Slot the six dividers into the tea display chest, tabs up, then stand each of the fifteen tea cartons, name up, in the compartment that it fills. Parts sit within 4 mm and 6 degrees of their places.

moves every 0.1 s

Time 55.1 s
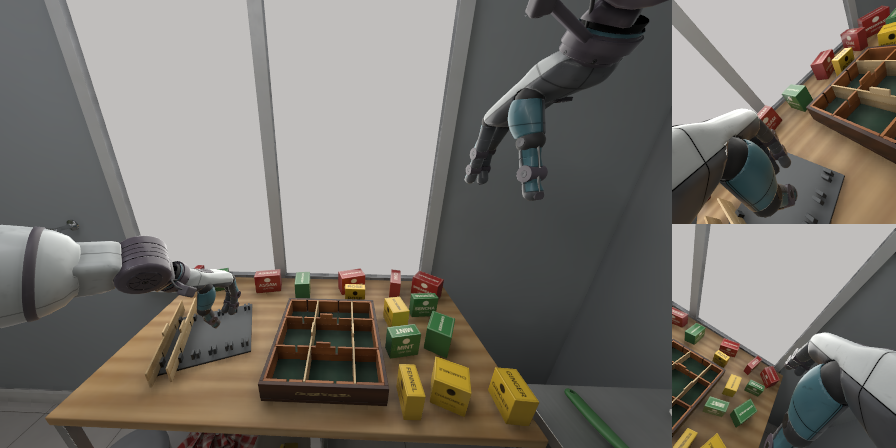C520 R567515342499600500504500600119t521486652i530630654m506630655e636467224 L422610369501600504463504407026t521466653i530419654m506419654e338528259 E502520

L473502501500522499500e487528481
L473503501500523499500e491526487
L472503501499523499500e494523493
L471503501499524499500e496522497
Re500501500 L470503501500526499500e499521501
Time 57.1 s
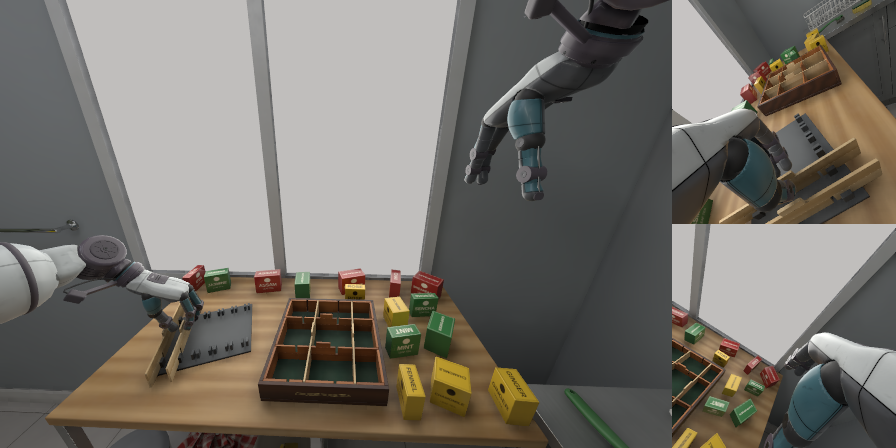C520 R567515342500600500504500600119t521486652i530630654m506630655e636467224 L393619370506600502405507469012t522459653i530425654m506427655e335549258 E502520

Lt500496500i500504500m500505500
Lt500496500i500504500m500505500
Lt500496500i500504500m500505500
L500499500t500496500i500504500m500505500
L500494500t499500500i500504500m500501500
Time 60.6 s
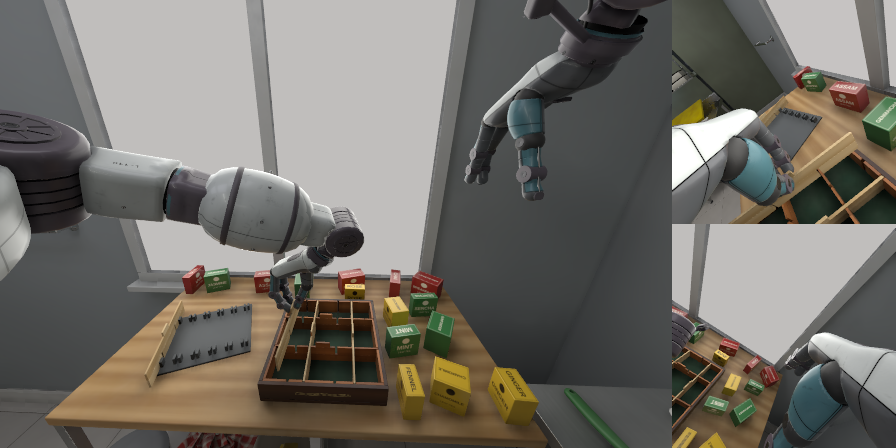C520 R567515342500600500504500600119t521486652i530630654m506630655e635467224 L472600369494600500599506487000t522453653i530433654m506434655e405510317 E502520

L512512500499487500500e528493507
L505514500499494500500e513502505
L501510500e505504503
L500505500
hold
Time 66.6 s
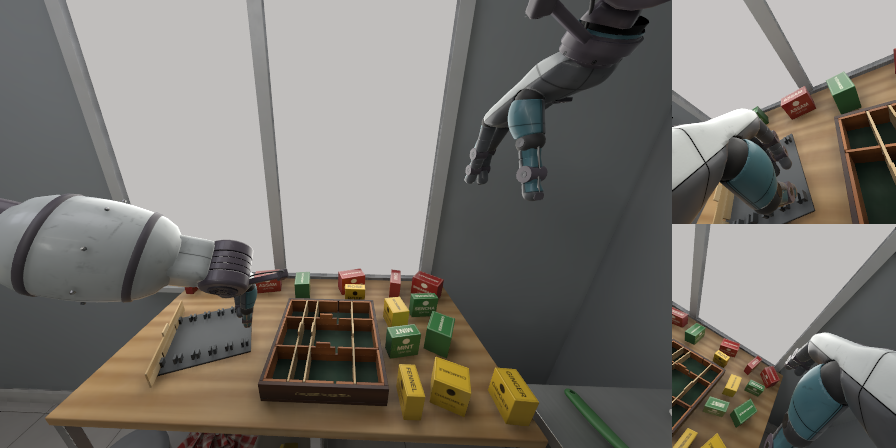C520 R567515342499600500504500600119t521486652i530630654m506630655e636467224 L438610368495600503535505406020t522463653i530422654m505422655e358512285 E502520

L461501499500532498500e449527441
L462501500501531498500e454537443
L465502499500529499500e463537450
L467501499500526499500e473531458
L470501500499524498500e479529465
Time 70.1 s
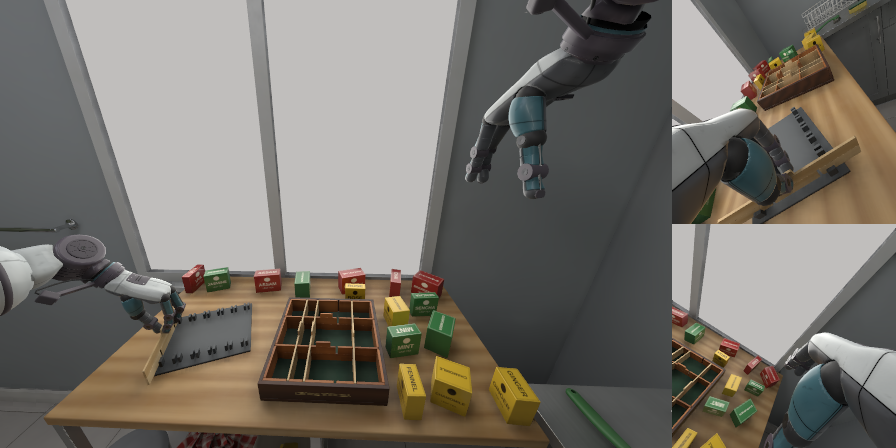C520 R567514342500600500504500600119t521486652i530630654m506630655e636467223 L384617367506600501405506469000t521451653i530432654m506431654e333547253 E502520

L501459500e500489498
L505458500500498500500e499490496
L509468500500494500500e498493494
L520482500500486500500
L530493500500479500500
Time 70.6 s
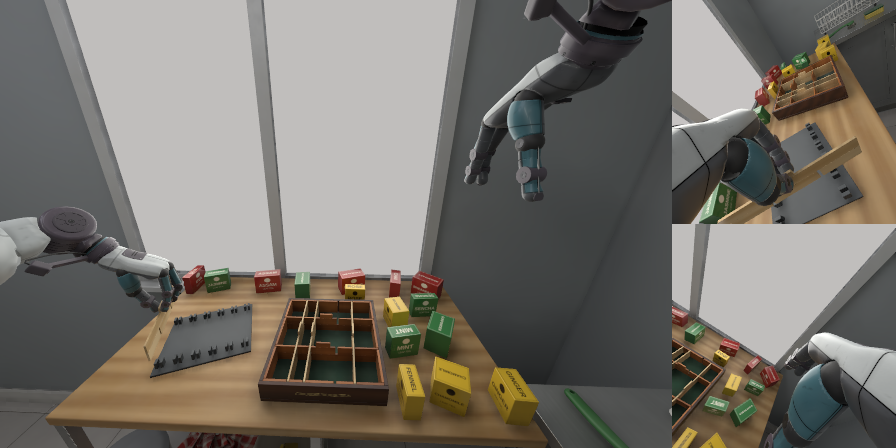C520 R567515342500600500504500600119t521486652i530630654m506630655e636467224 L388599367505600502409506459000t521452653i530432654m506432654e333544251 E502520

L538499499500475500500
L541500500501472500500
L541500500502472500500
L540500500502474500500e500495501
L539500500501475500500e504492507
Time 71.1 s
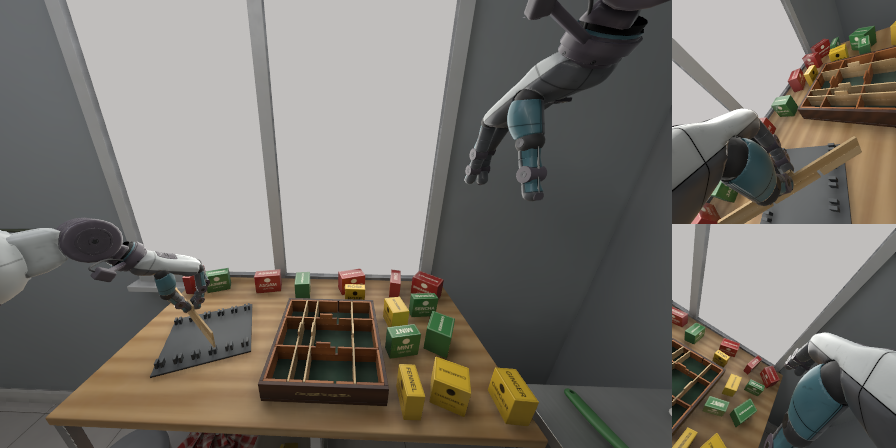C520 R567515343500600500504500600119t521486652i530630654m506630655e636467224 L408600367502600504438505422000t521452653i530432654m506432654e332544249 E502520

L538500500501475500500e506490514
L538501500501475500500
L539500500501474500500
L541500500501473500500
L543500501501471501500
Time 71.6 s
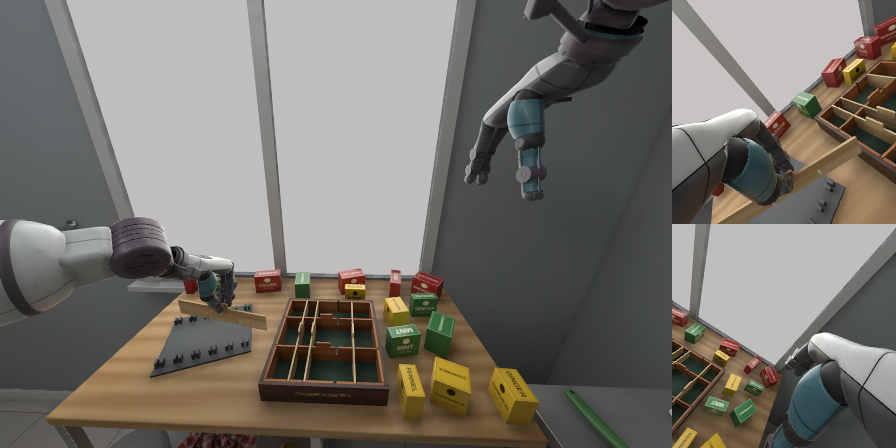C520 R567515342500600500504500600119t521486652i530630654m506630655e636467224 L428599367501600505480505402000t521452653i530432654m506432654e337538261 E502520

L546500501501469501500
L549500501501468501500
L550501501501467501500e551481567
L551501501500467501500e560481568
L550501500500467501500e567484565
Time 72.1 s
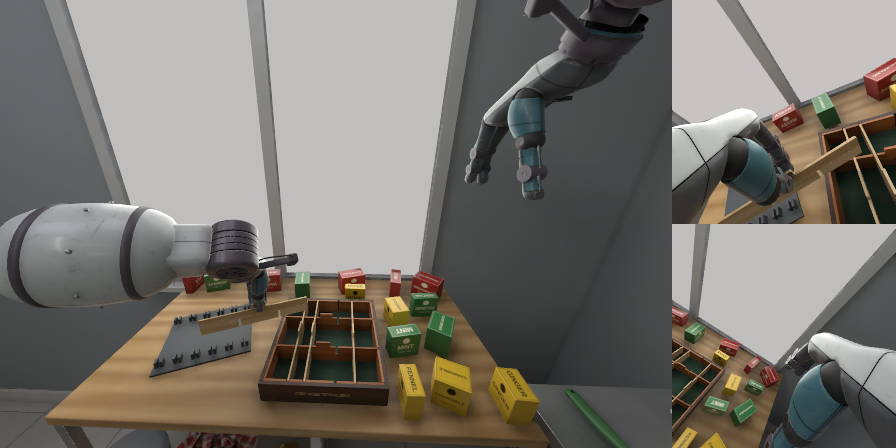C520 R567515342500600500504500600119t521486652i530630654m506630655e636467224 L453599367498600505538505408000t521452653i530432654m506432654e359530292 E502520

L550500500500467502500e572489561
L550501500499467502500e576488554
L551502500499467501500e580478545
L550501500499468501500e585466535
L549498501499468501500e586460525
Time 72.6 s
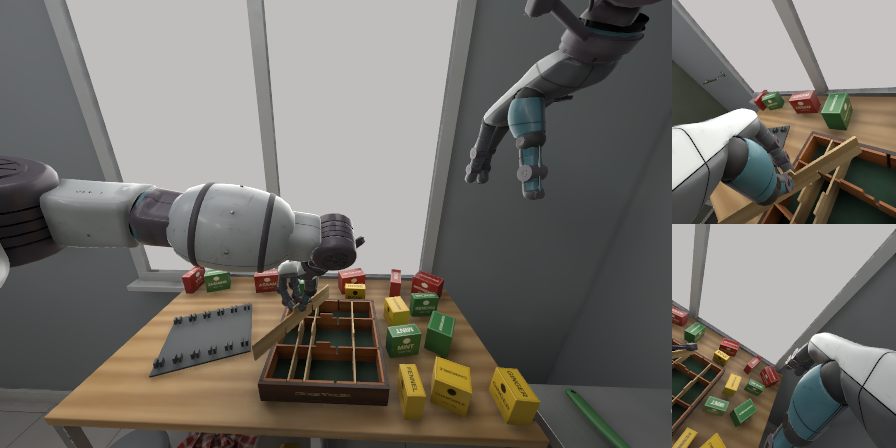C520 R567515342500600500504500600119t521486652i530630654m506630655e636467223 L478600367496600502584505445000t521452653i530432654m506432654e398520317 E502520

L549498500499467501500e587462517
L545502499499469501500e581469510
L537504501500475501500e565482506
L527507501500482500500e543499506
L514512500500490500500e522509506
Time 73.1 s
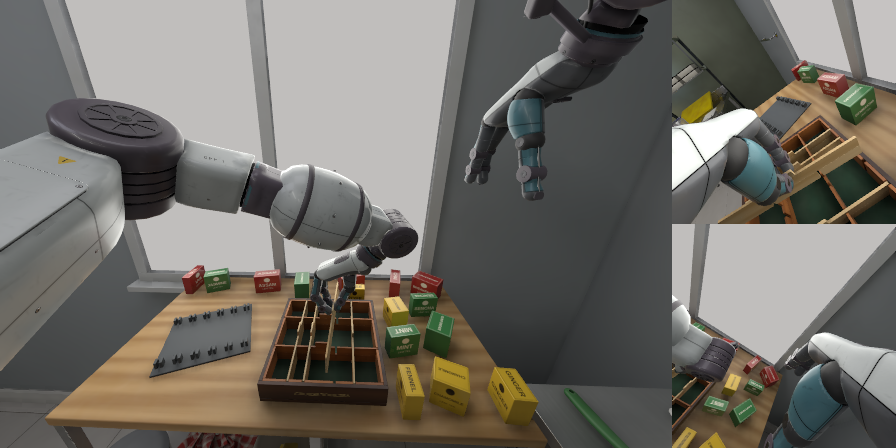C520 R567515342500600500504500600119t521486652i530630654m506630655e635467224 L499602368494600499599506492000t521452653i530432654m506432654e433508323 E502520

L504511501e508508504
L500508500e502505502
Le500503501
hold
hold
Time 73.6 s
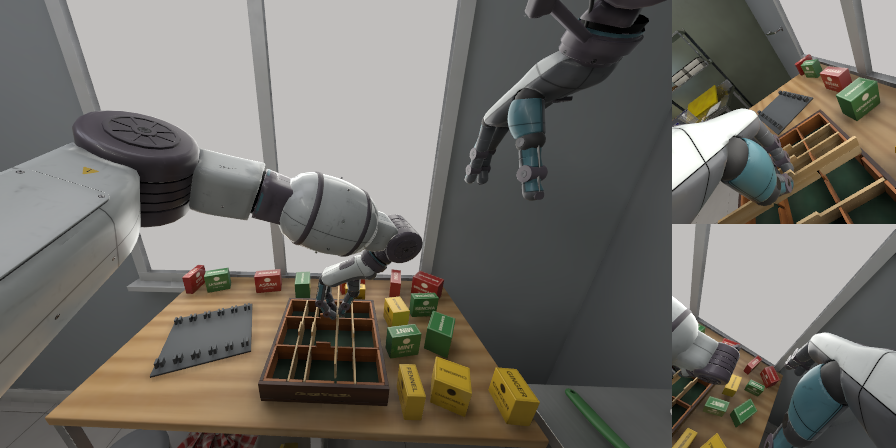C520 R567515342500600500504500600119t521486652i530630654m506630655e636467224 L501605368494600499600506495000t521452653i530432654m506432654e436510324 E502520

hold
Rt500501500i500499500m500499500 L500501500498500500500
R499499500t500504501i500496501m500496500 L500501501497500501500
Rt500507501i500493501m500493500 L500501501496500501500
R500500500t500509501i500491501m500490500 L500501501497500501500
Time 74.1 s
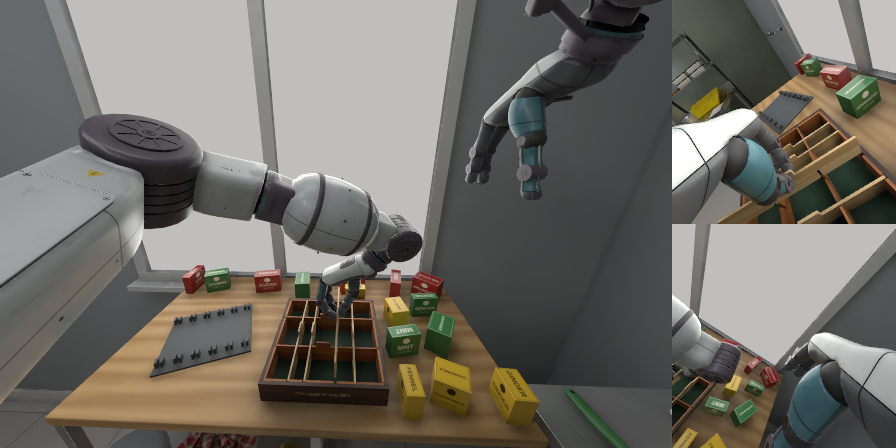C520 R567515342500600500504500600114t522491653i530625655m506626654e636467224 L501605368493600496600507495000t521452653i530432654m506432654e437511325 E502520

R501501500t500510500i500490500m500489500 L500502500
Rt500510500i500491500m500489500 L500504500
Ri500495500m500499500 L500505500t501488497
Rt500507501i500496500m500497500 L500506500
Rt500502500i500500499 L500506500
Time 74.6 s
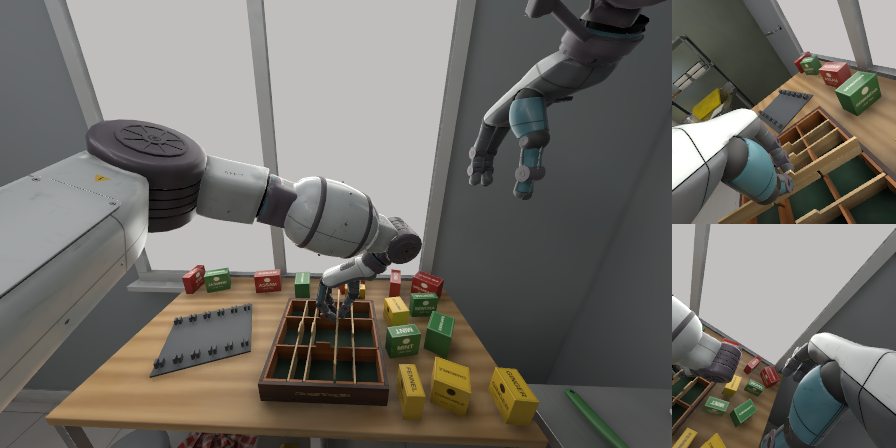C520 R567515342500600500504500600089t522504653i530612655m506615654e636467224 L501607368492600494600507495000t521452653i530432654m506432654e438513325 E502520

Rt500502500i500498500m500495500 L500506501
Rt500503500i500498500m500499500 L500505501
Rt500513500i500491501m500496500 L500505501
Rt500499500i500499500m500499500 L500504501501500500500
Rt500505500i500496500m500496500 L500503500502500500500
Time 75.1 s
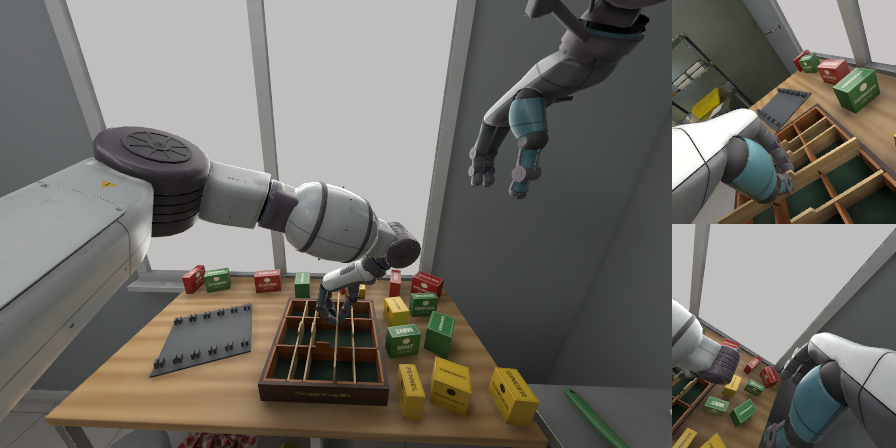C520 R567515342500600500504500600075t522513654i530606655m506610654e636467224 L501610368492600494600507495000t521452653i530432655m506432654e438515326 E502520

Rt500494500i500503500m500499500 L500503498503500500500e502496499
Ri500502500 L500503497
Rm500501500 L500502497502500500500
L500502498
hold
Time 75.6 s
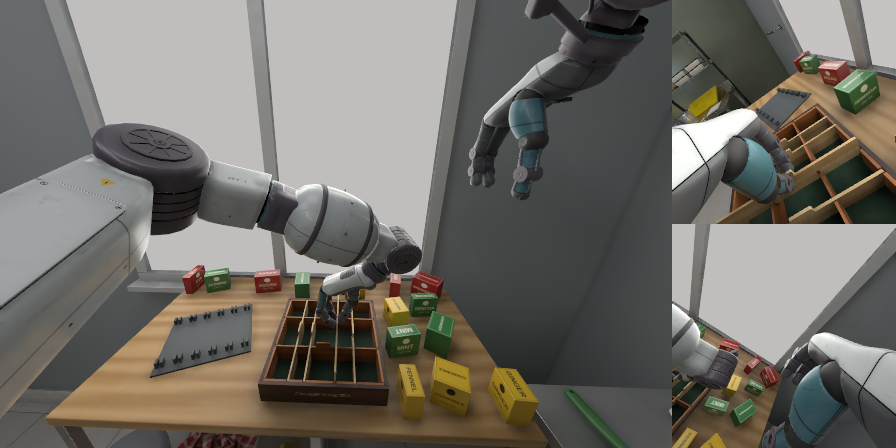C520 R567515342500600500504500600081t522507654i530609655m506609654e636467224 L501611367492600499600508495000t521452653i530432655m506432654e438514326 E502520

hold
L500503500
L500507499501500499500
L500513499
L500517500501500499500
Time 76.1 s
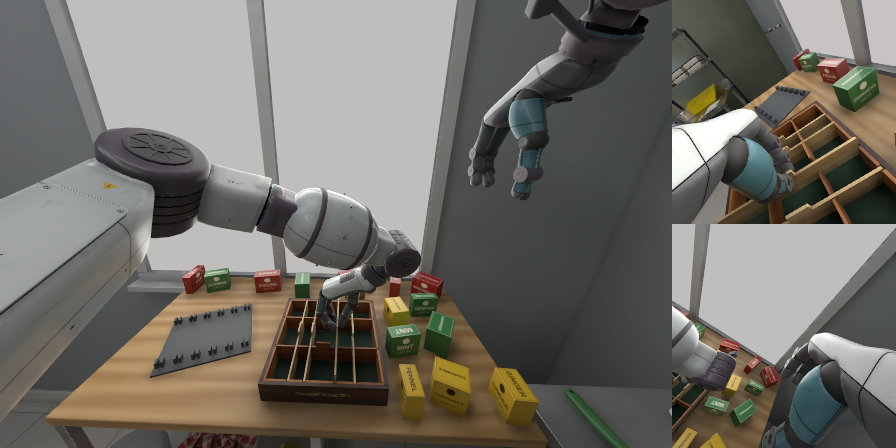C520 R567515342500600500504500600081t522507654i530609655m506609654e636467224 L501614367493600499600507495000t521452653i530432655m506432654e438515326 E502520

L499515500501500499500
L499509500
L500503500
hold
hold
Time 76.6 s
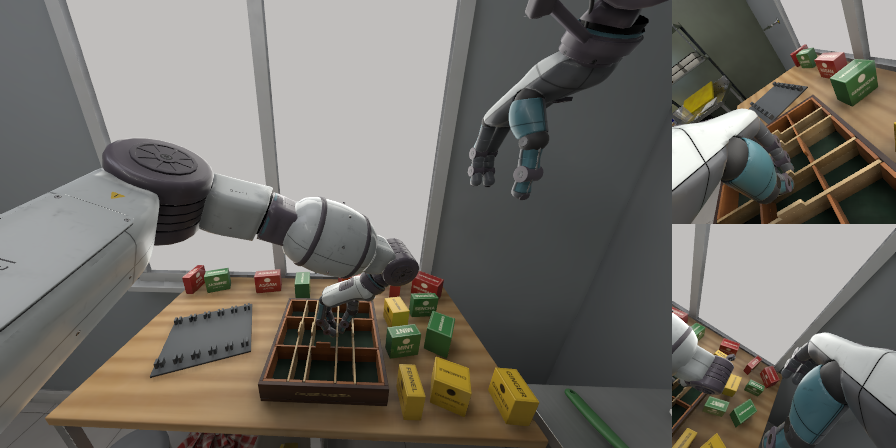C520 R567515342500600500504500600081t522507654i530609655m506609654e636467224 L501619367494600500600506495000t521452653i530432655m506432654e438518327 E502520

hold
hold
hold
R500500499500501502500 L500500500
R500501497499502504500
R501501496499502506500e504503495
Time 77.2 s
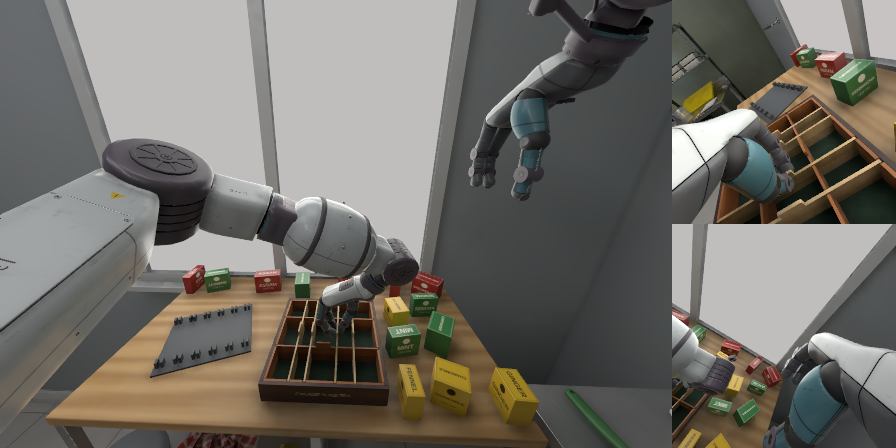C520 R567515342496600499506501600081t522507654i530609655m506609654e637468223 L501619367494600500600506495000t521452653i530432655m506432654e438518327 E502520

R502500495498503508500e505504492
R502500494498504511500e506505490
R502500494498505513500e508507489
R502499493497506515500e510509488
R502499492496507517500e511511487
